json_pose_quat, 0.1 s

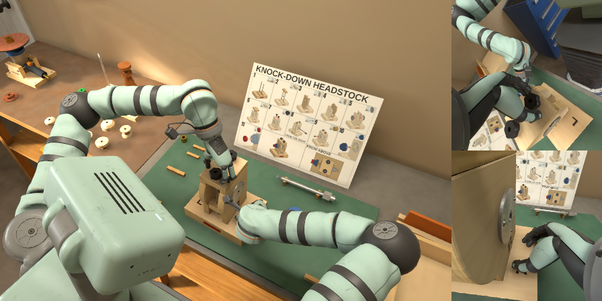R 451 -19 70, 5 57 -82, 92 -34 -18, 40, tips 13 13 105, 20 65 105, 5 66 105. L 426 50 242, 5 22 -97, 21 95 23, 42, tips 12 -12 105, 20 -66 106, 6 -67 105. Base. Camera -18 -256 908, 58 36 -74, 50 -87 -3
{"right": {"position": [0.451, -0.019, 0.070], "rotation": [0.234, -0.796, -0.527, -0.184], "gripper": 0.040, "thumb": [0.013, 0.013, 0.105], "index": [0.020, 0.065, 0.105], "middle": [0.005, 0.066, 0.105]}, "left": {"position": [0.426, 0.050, 0.242], "rotation": [0.013, 0.110, 0.987, 0.113], "gripper": 0.042, "thumb": [0.012, -0.012, 0.105], "index": [0.020, -0.066, 0.106], "middle": [0.006, -0.067, 0.105]}, "base": [0.000, 0.000, 0.000]}

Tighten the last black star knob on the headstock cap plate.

{"right": {"position": [0.452, -0.019, 0.065], "rotation": [0.238, -0.798, -0.523, -0.179], "gripper": 0.043, "middle": [0.004, 0.072, 0.107]}, "left": {"position": [0.427, 0.050, 0.242], "rotation": [0.009, 0.105, 0.988, 0.112]}}
